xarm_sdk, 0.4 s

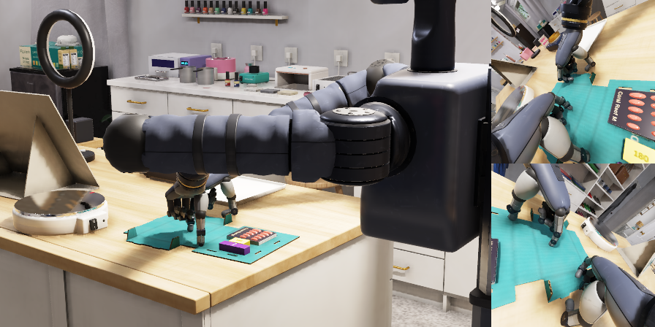R 616 -104 0, 4 4 -100, 66 75 6, 27, tips 16 18 107, 16 76 108, 6 43 75, -10 40 66, -21 39 60. L 549 30 17, -1 0 -100, -80 60 1, 57, tips 15 3 124, 15 -95 126, 6 -44 74, -10 -40 66, -22 -39 60. Base. Camera -500 1237 538, 59 -78 -23, -80 -60 -2
right.set_servo_cartesian([615.8, -104.2, -0.2, 176.6, 0.0, 138.4])
right.set_gripper_position(241)
right.move_thumb(16.4, 17.7, 106.6)
right.move_index(16.1, 76.3, 108.0)
right.move_middle(6.0, 43.5, 74.6)
right.move_ring(-9.8, 40.1, 66.4)
right.move_little(-21.5, 39.4, 59.7)
left.set_servo_cartesian([549.1, 30.3, 16.7, 179.5, -0.2, -126.5])
left.set_gripper_position(505)
left.move_thumb(14.9, 2.8, 124.2)
left.move_index(15.1, -94.9, 125.6)
left.move_middle(6.3, -43.8, 74.0)
left.move_ring(-9.7, -39.8, 65.7)
left.move_little(-21.6, -38.8, 59.8)
base.move(0.0, 0.0, 0.0)

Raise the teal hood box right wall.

right.set_servo_cartesian([614.5, -93.5, -7.5, 176.7, 0.0, 138.4])
right.set_gripper_position(245)
right.move_thumb(16.3, 17.7, 106.7)
right.move_index(15.7, 76.6, 107.9)
right.move_middle(6.0, 43.5, 74.7)
right.move_ring(-9.9, 40.9, 65.9)
right.move_little(-21.3, 39.5, 59.7)
left.set_servo_cartesian([548.2, 31.5, -10.2, 179.0, -0.2, -126.4])
left.set_gripper_position(513)
left.move_index(15.4, -95.9, 125.5)
left.move_middle(6.4, -43.8, 74.1)
left.move_little(-21.3, -38.9, 59.0)
